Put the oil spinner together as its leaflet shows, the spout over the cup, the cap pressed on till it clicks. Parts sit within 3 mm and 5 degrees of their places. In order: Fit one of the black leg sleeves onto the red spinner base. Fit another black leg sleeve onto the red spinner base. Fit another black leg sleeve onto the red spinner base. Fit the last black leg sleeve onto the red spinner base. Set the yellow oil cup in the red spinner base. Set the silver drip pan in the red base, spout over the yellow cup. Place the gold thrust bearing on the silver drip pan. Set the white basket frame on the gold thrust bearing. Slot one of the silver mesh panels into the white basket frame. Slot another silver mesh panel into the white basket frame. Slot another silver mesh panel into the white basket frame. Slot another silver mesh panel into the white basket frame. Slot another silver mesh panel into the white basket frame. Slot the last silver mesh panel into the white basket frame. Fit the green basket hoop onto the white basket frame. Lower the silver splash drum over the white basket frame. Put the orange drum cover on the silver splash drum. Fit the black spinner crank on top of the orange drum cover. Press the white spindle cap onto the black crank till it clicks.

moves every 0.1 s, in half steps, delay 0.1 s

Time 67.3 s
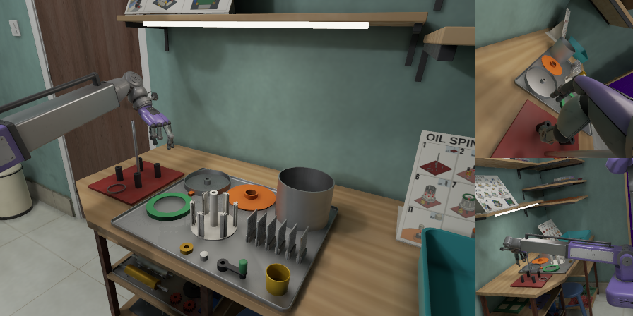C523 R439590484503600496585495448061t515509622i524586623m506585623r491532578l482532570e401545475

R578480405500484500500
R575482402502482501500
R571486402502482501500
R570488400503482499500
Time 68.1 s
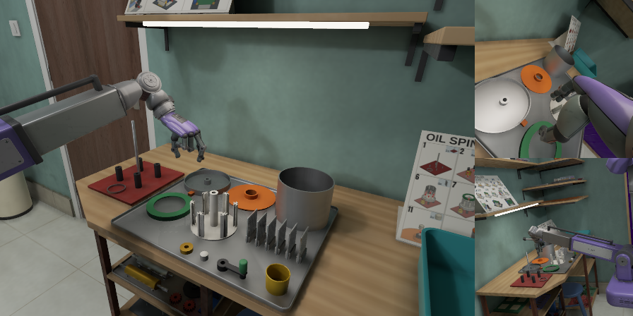C523 R470585443503600499596497472061t515509622i524586623m506585623r491532579l482532570e423542433

R565498396500482500500
R565500396500482500500
R565502396500482500500
R565504396500482500500
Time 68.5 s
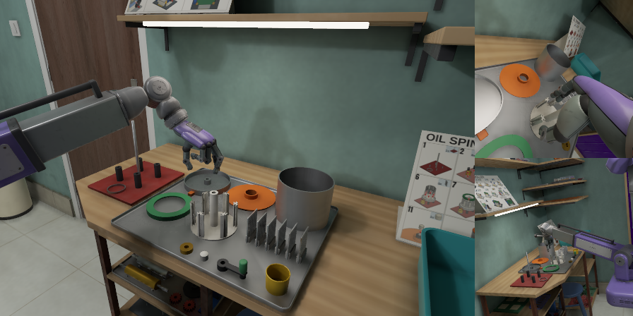C523 R483586423502600499599498484061t515509622i524586623m506585623r491532579l482532570e433542412

R567506396500482500500
R567508396500482500500
R567510396500482500500
R564512398502482501500
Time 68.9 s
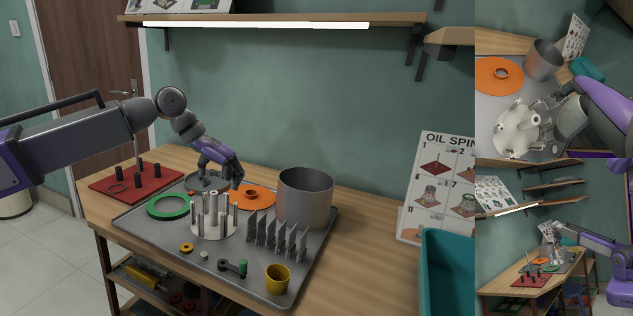C523 R496588403501600499600499497061t515509622i524586623m506585623r491532579l482532570e444544392

R566514398502482501500
R566516398500482500500
R566520398500482500500
R565522402500482500500
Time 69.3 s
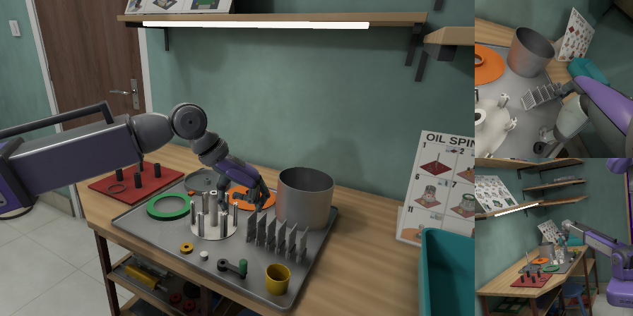C523 R507591385500600500600500508061t515509622i524586623m506585623r491532579l482532570e456546372

R563524406500482500500
R555528416500484500500
R547528428500488500500
R537530443500490500500
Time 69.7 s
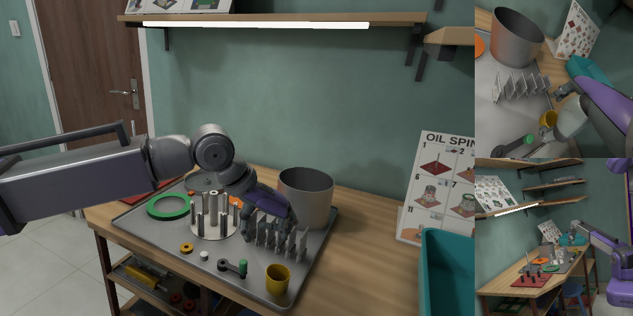C523 R519596368499600500598500519061t515509622i524586623m506585623r491532579l482532570e468551355

R528532457500492500500
R518526474
R507516486499498497500
R501508496
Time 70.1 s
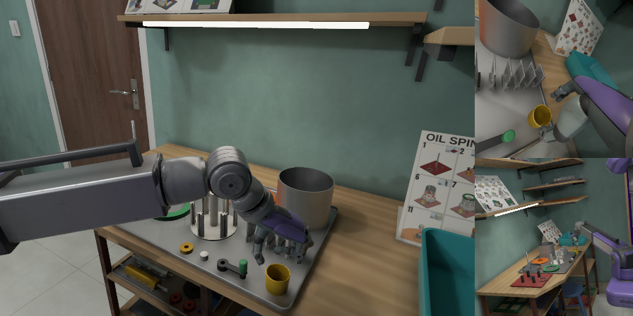C523 R523602362500600500597500523061t515509622i524586623m506585623r491532579l482532570e472555349

hold
hold
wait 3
R497498503
hold
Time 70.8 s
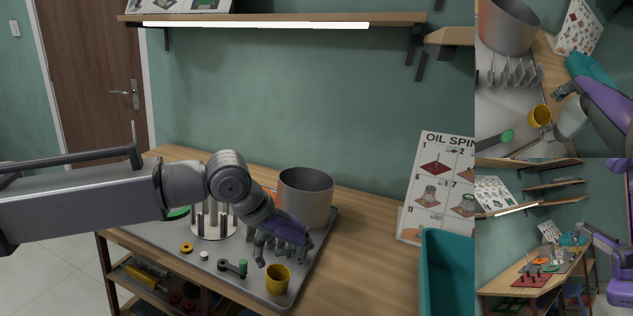C523 R523602362500600500597500523061t515509622i524586623m506585623r491532579l482532570e472556349

hold
R498498499
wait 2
R498506499
R500516500
R500528500502500501500
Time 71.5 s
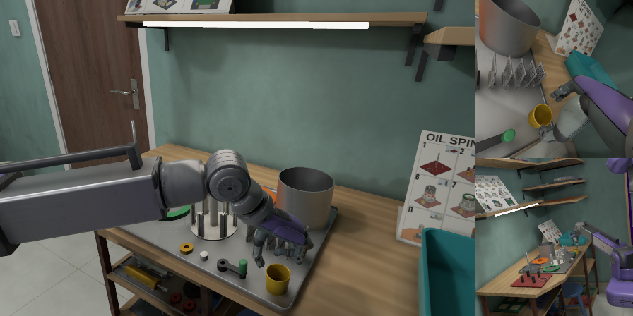C523 R523604362500600500597500523061t515509622i524586623m506585623r491532579l482532570e472557349

R500534500
R498538499
R498534499
R500524500
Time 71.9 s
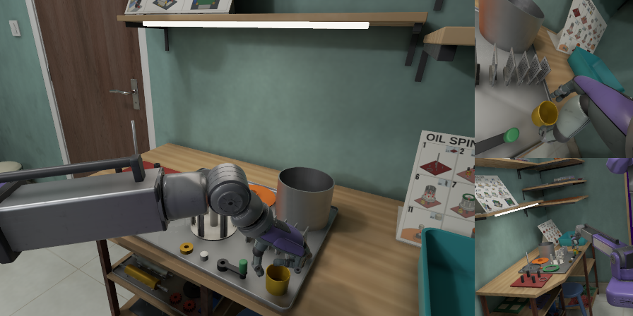C523 R523611362500600501597500523061t515509622i524586623m506585623r491532579l482532570e472563349

R500514500
hold
hold
hold
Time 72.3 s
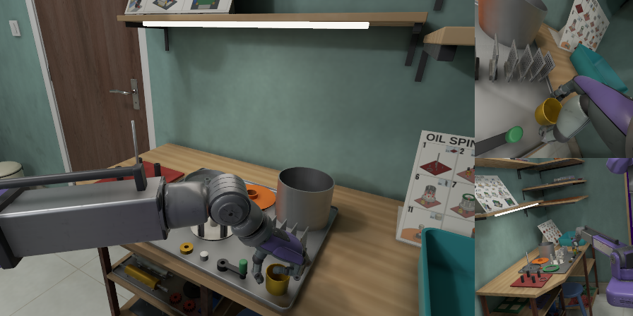C523 R523613363500600500597500523061t515510622i524586623m506585623r491532579l482532570e472565349

Rt500504500i500501500m500496500
R498498499t500505500i500500499m500495500
Rm500495500
Rt500503500i500497500m500494500
Ri500494500m500494500
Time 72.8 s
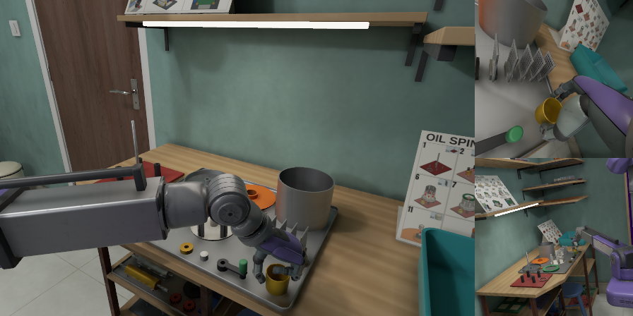C523 R523613362500600500597500523052t515515622i524584623m506578623r491532579l482532570e472565349

Ri500493501m500494500
Rt500502500i500495500m500494500
Rt500498500i500497500m500499500
Ri500501500
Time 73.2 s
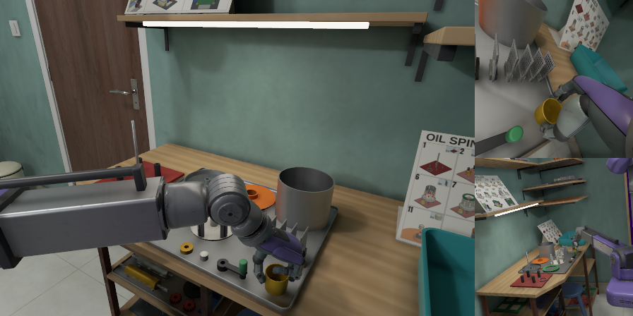C523 R523613362500600500597500523047t515514622i524578623m506574624r491532579l482532570e472565349

Ri500498500m500500499
Ri500494500
Ri500499500
Ri500498500
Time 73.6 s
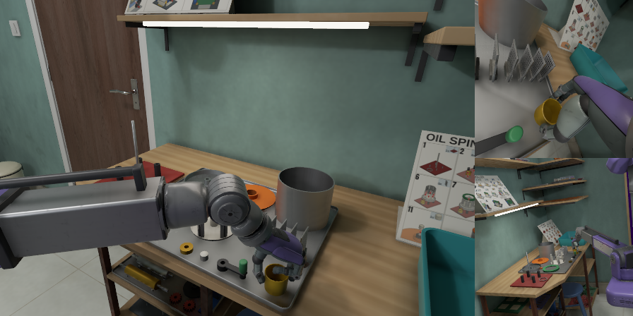C523 R523613362500600500597500523047t515513622i524575623m506575623r491532579l482532570e472565349

Ri500496500
Ri500492500
Ri500492500
Rt500507499i500496499m500498499r500499499
Rt501515498i499494499m500494499r500499496l501499498
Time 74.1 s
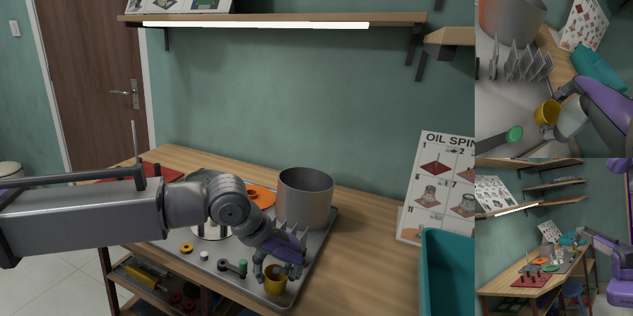C523 R523613362500600500597500523045t515512622i524570624m506574623r491532579l482532570e472565349

Rt502521496i499491498m500492498l501499496
Ri498488498m500492498r500499496l502499496
R498496499t502518497r500499496l502500496
R498492499t502515497i498489498m500493498r500499496l502500496
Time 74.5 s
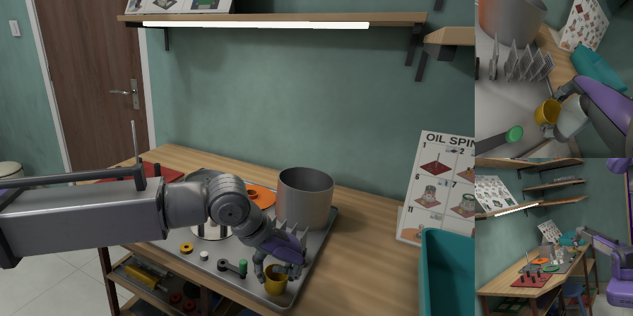C523 R523613362500600500597500523042t515515622i524571623m506572622r492530574l483531565e472565349

R498480499m500494499r500499496l501499496
R499468502r500499496l500499496
R499464502i499490498r500499496l500499496
R500468500r500499496
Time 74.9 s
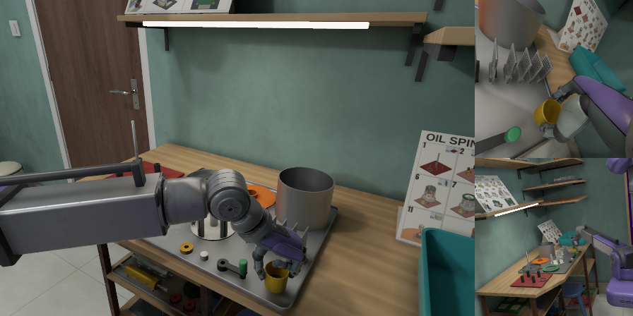C523 R523608363500600501597500523042t515515622i524571623m506572623r492529570l484530560e472561349

R498478499r500499496l500501498
Rr500500496
R498496499
hold
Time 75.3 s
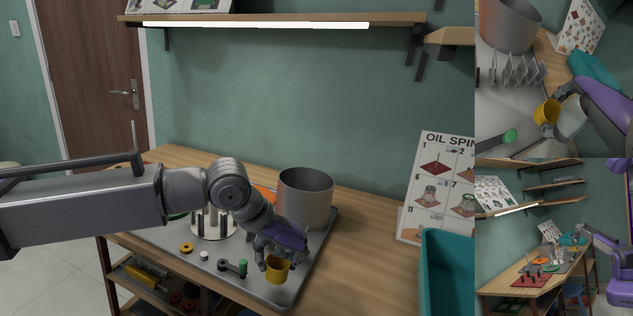C523 R523606362500600500597500523042t515515622i524571623m506572623r492529566l483531557e472559349

Rr500500497l501500500
R497498501
R495490502
R489480507
R472464518
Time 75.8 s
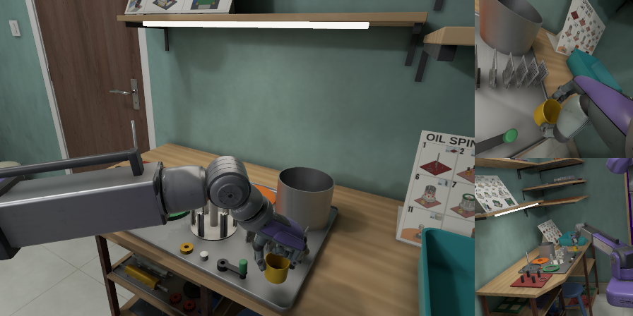C523 R522604363500600501597500523042t515515622i524571623m506572623r492528565l484531556e471557349

R453454530
R430452543
R415456555t501516497i498489498m500493498l500500501
R403464563498500499500t502518497i498488498m500492498
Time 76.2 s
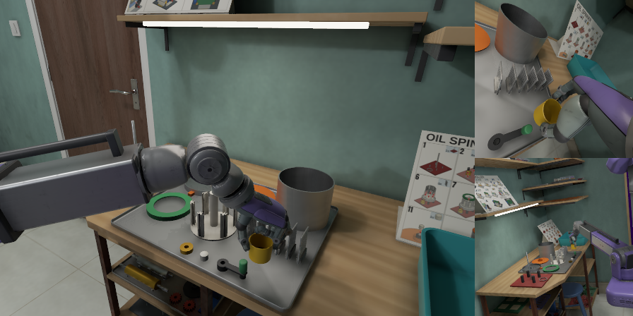C523 R508595372500600500597500523042t515515622i524571623m506572623r492528565l483531556e460550356

R399470568t502520496i498487498m500491497
R399478568t502521496
R399480570499500502500
R399484570
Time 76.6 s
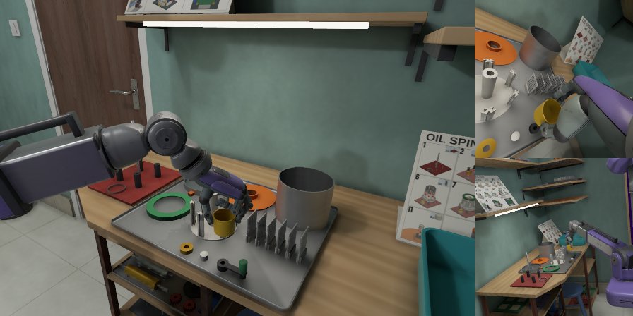C523 R488590386501600499597499523042t515515622i524571623m507572622r492528565l483531556e441547367

R399488570
R399492570
R400496573499500502500
R401500575
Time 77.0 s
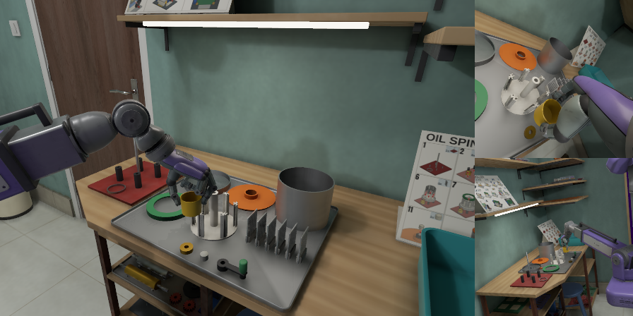C523 R471589398501600499597500523042t515515622i524571623m507572622r492528565l483531556e423546378

R401502575
R401504575
R403506576500500500500
R405508577
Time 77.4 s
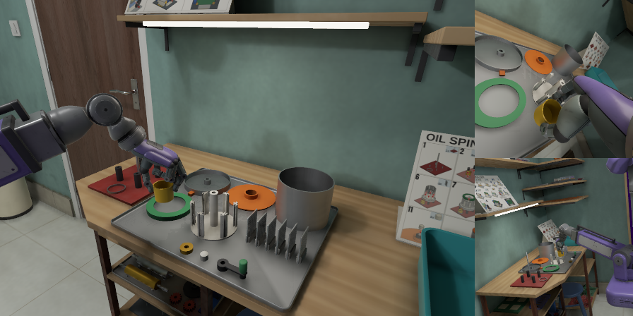C523 R449590415501600498597499522042t515515622i524571623m507572622r492528565l483531556e406547390

R404512578499498502500
R407514577499498502500
R409514578
R410514580
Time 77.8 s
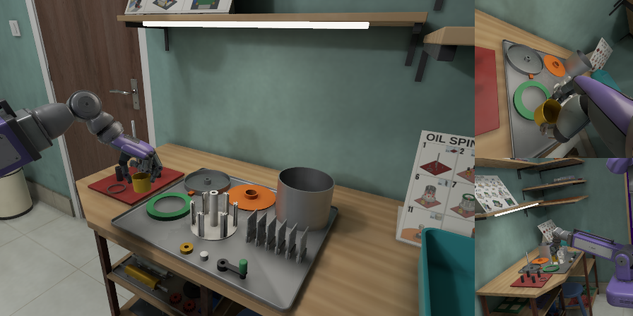C523 R430593431501600497597499523042t515515622i524571623m507572622r492528565l483531556e390550402

R410516580
R412520579499498502500
R417524579
R426528571
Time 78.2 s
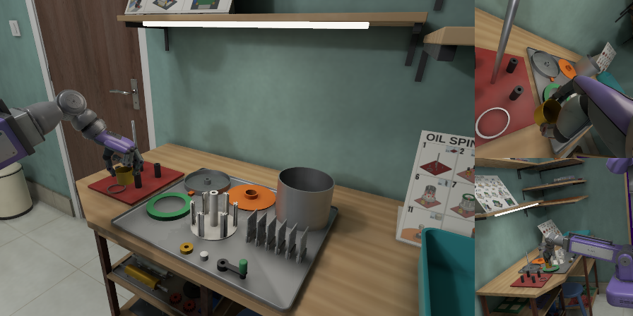C523 R415597445501600497597500524042t515515622i524571623m507572622r492528565l483531556e377553415

R437534563
R454538547
R468542531500498500500
R484532515
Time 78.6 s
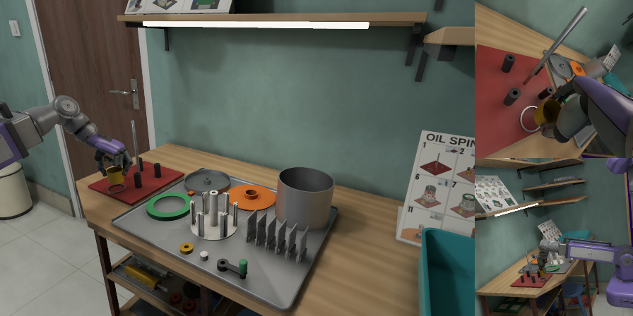C523 R405605456501600496597500524042t515515622i524571623m507572622r492528565l483531556e369559424

R492522506t502518496i499489498m499493498
R499508502t501516497i499490498
R501504498t501515497m500494498
hold
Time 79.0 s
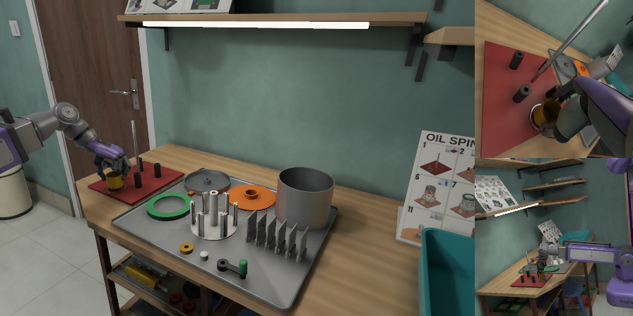C523 R404608456501600496597500524042t515515622i524571623m506572622r492528565l483531556e368561425

hold
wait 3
R503498497
hold
hold
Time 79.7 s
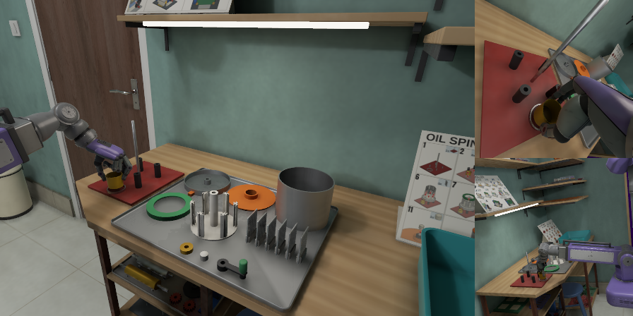C523 R404607456501600496597500524042t515515622i524571623m506572622r492528565l483531556e368561424

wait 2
R501502498501500503500
R501506496503500503500
R501508496503500503500
R501508498
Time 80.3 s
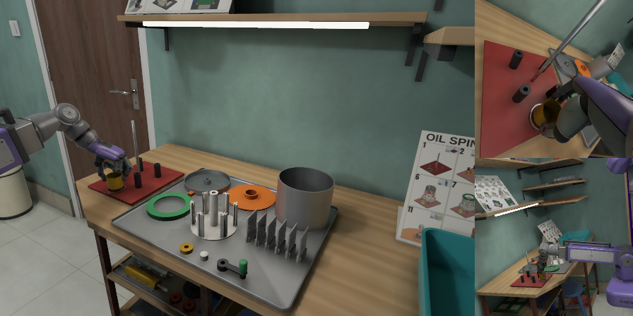C523 R404609456499600498597501524042t515515622i524571623m506572622r492528565l483531556e369562423

R501508498
R501508498
R501508498
R501506498
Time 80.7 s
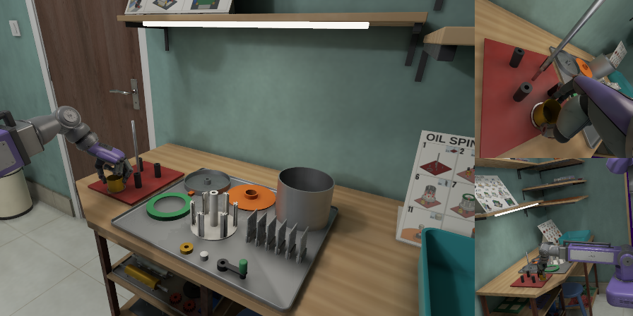C523 R405611456499600498597501524042t515515622i524571623m506572622r492528565l483531556e369563423

hold
R501500498
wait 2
Rt501508499i499495499m500497499r500500499
Rt499500500i500499500m500499500r500500499l500500499
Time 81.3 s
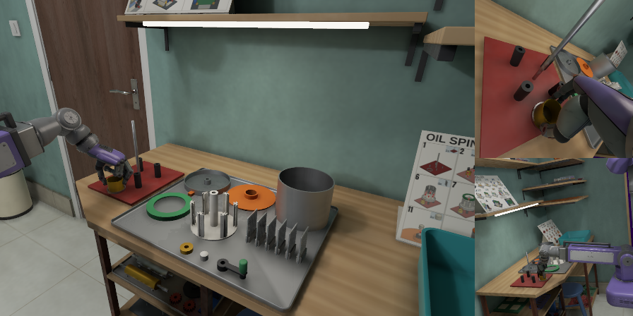C523 R405611456499600498597501524042t515515622i524571623m506572622r492528565l483531556e369564423

Rt500499500i500501500m500501500r499500500l500500499
Rr499500500l500500501
R501496498t500499500i500501500m500501500r501500500l500500501
R501492498i500501500m500501500r501500500
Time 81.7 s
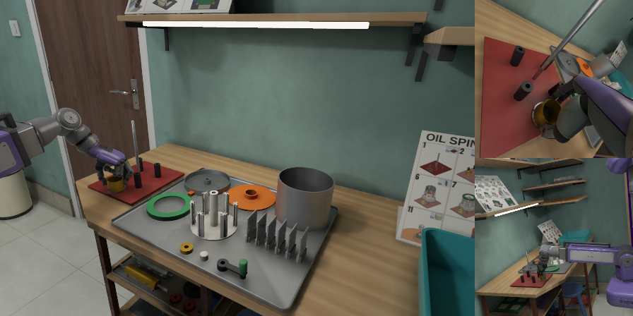C523 R405611456499600498597501524046t515513622i524573623m506574622r492528565l483531556e369564423

R501478498t500495500i500505500m500505500l500500501
R503464497502498501500t500494499i500510499m500509500r499501506l500499505
R518450498504494501500t500497499i499509499l500501509
R538448501506488502500t500501500i499506500l500501506
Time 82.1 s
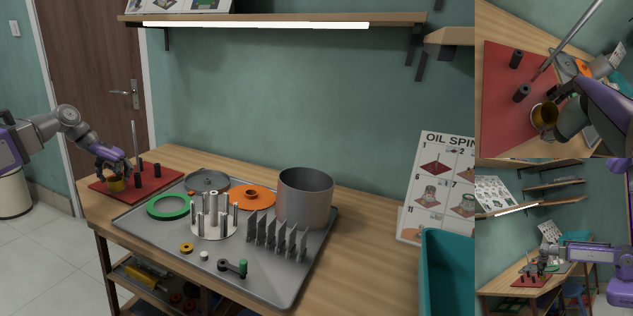C523 R405605456499600499597501526059t515507622i524582623m506582623r492529570l483530561e370559423

R570454506511480504500t500503500r500501503l500500506
R595466508515472505500t500503500r500501503l500500505
R615482511517468506500t500502500i500499500r500501503l500500505
R622496514519466507500r500501503
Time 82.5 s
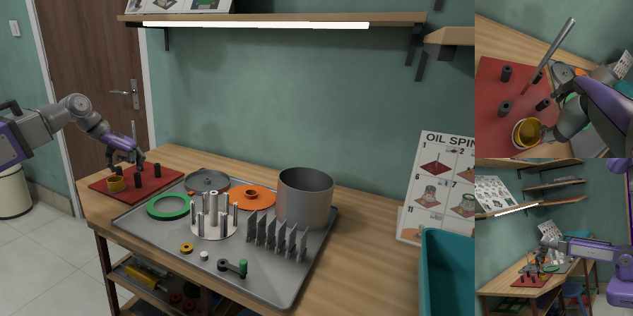C523 R422598458495600506591502542058t515511622i524584623m506583623r492530575l482531567e388553419

R623506518520466509500r499501503l500501502
R623508518520466509500l500501502
R624510521518466510500
R624510521518466510500l500501502
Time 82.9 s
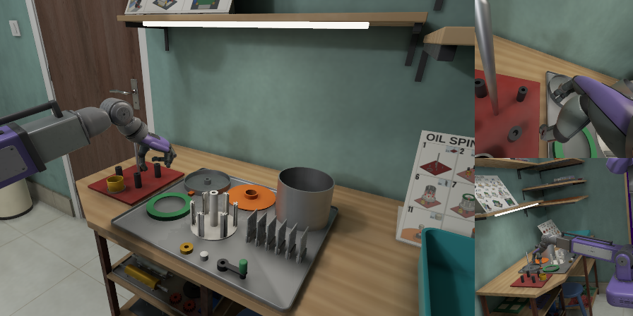C523 R446600462485598516578502562057t515511622i524583623m506583623r491531578l482531570e416555417

R622508522517466512500
R620504521515466512500
R610508520513470511500
R600512518511472510500
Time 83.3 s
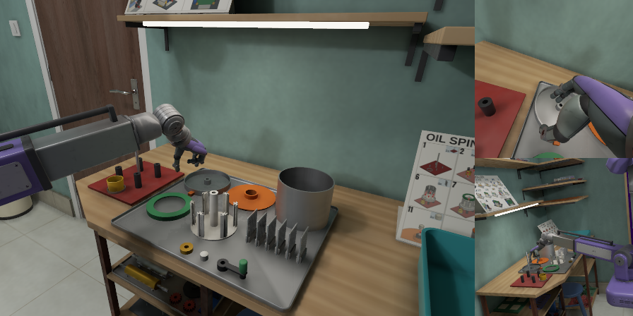C523 R468601467473594520562501579057t515511622i524583623m506583623r491532578l481532570e447558418

R574522513508478507500
R552528510505484504500
R526526505503492503500
R512520502
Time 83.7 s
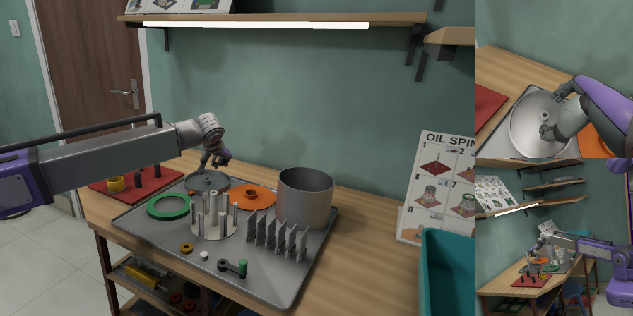C523 R480606469466592520552500586057t515511622i524583623m506583623r491532578l481532571e464563420

hold
hold
hold
hold
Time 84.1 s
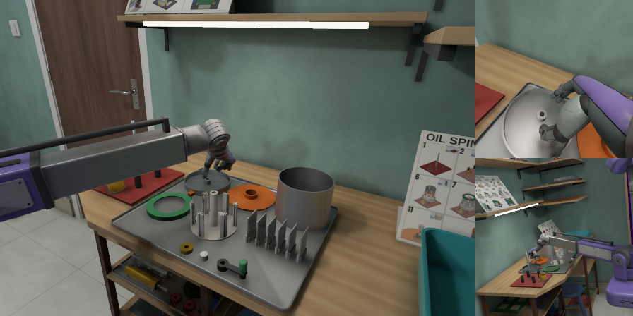C523 R480607470466592520552500586057t515511622i524583623m506583623r491532578l481532571e465564420

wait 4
R496504501t500504500i500497500m500497500
R493512502501498498500t500507500i500493500m500493500
R488522504t500510500i500495500m500495500
R487528508i500495500m500496500
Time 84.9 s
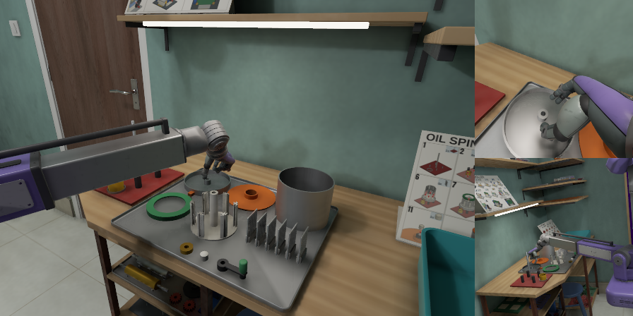C523 R479611470467592520551500586043t515519622i524577623m506577623r491532578l481532571e464566420

R485532507t500499500i500495500m500496500
R487528506t500498500i500496500m500496500
R490518503t500499500
R496510501t500503500
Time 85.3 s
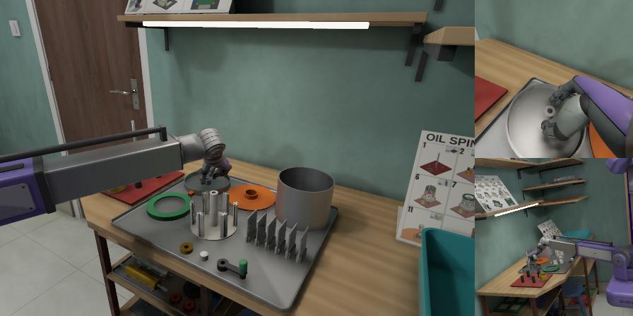C523 R477616472467592520551500586039t515519622i524573623m506573623r491532578l481532571e461572422

Rt500506499i500497500m500498500l501500500
Rt500501500i501500500m500500501
Rt500501500i500501500
Rm500501500
hold
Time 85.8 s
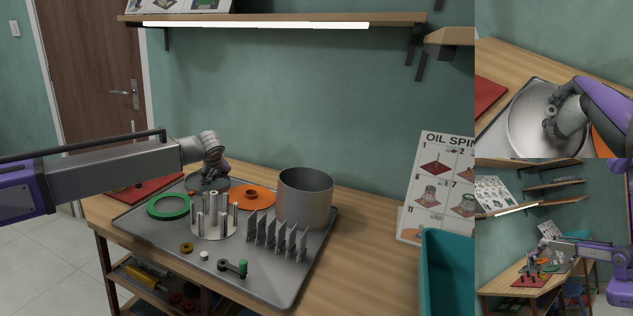C523 R477616472467592520551500586036t515522622i524573623m506573623r491532578l482532570e461572422

Rt500503500i500496500m500496500
Rt500505500i500494500m500495500
Rt500505500i500494500m500495500
Rt500504500i500494500m500494500
Rt500504500i500494500m500495500
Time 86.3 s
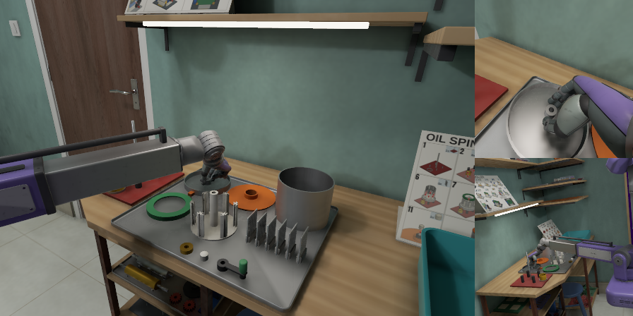C523 R477616472467592520551500586024t515527622i524566623m506567623r491532578l482532570e461572422

Rt500504500i500494499m500495500
Rt500504500i500494499m500495500
Rt500499500i500501500m500494500
Rt501508497i499497499m500496498r500499499l501500500
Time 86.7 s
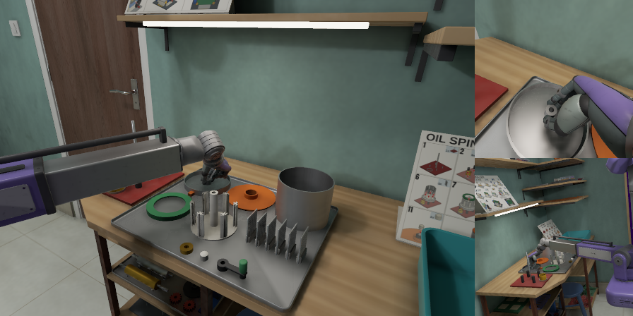C523 R477616472467592520551500586019t515528623i524562623m507562624r491532578l482532570e461572422

Rt502518494i498493498m499493496r501499496l501500497
Rt502521492i499491498m499492495l502499496
Rt501516495i499493499m499493497r500499496
R500496500m500493497r500499496l502500496
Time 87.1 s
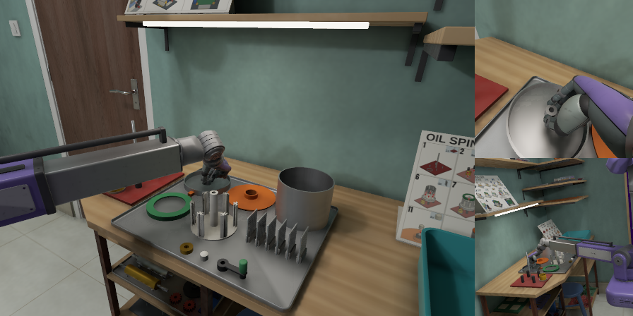C523 R477616472467592520551500586016t515531622i524562623m506562622r492531575l483531566e461572422

R500490500r500499496l501500496
R498480499r500499496l501499496
R499466497r500499496l501499496
R499460497r500499496
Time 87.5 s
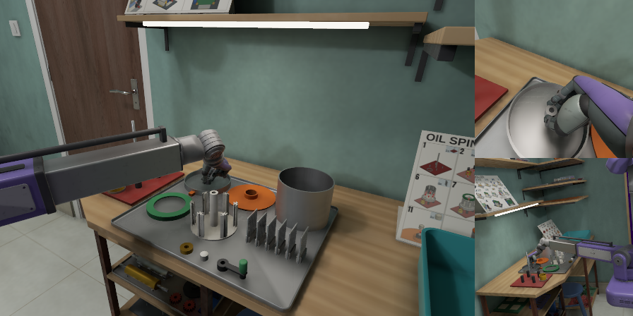C523 R477614472467592520551500586016t515530622i523561623m506562622r492529571l483530562e461570422

R499464497t502518493i499493498m500492497r500499496l501500498
R499476497t503520492i499492498m499491496r500499496l500501498
Rt503522491i498490497m499489495r500500496
R501494498l500501499
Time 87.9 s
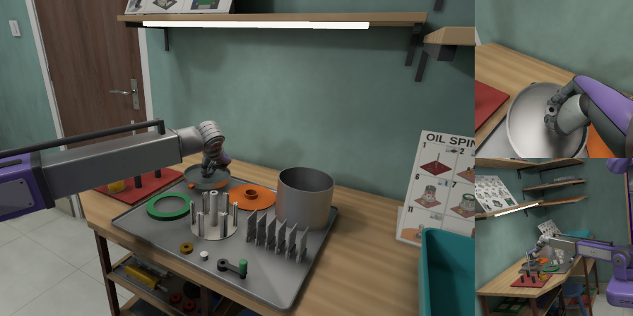C523 R477609472467592520551500586016t515531621i524562623m506562623r492528566l483531558e461566422

Rt503521492r500500497
Rr500500497
R498494499
R498488499
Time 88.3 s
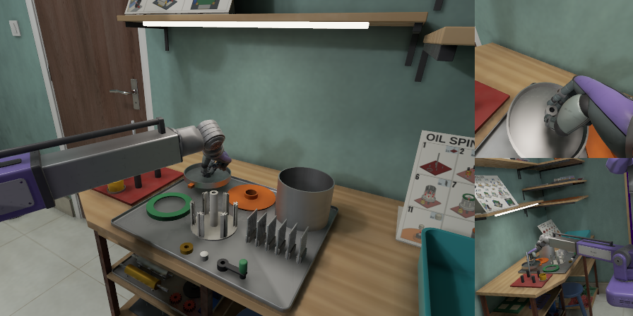C523 R477609472467592520551500586016t515531622i523561622m506562622r492528564l483531557e461566422

R494476498
R485456499
R474436501
R461420503
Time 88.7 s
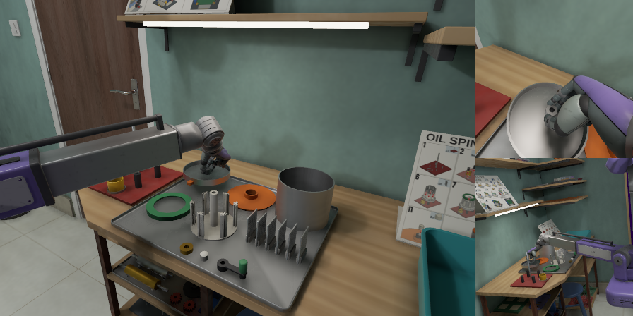C523 R474602472467592520551500586016t515531622i523561623m506562622r492528564l483531557e459559422

R449408505
R439406506
R433406508
R432406508502502501500
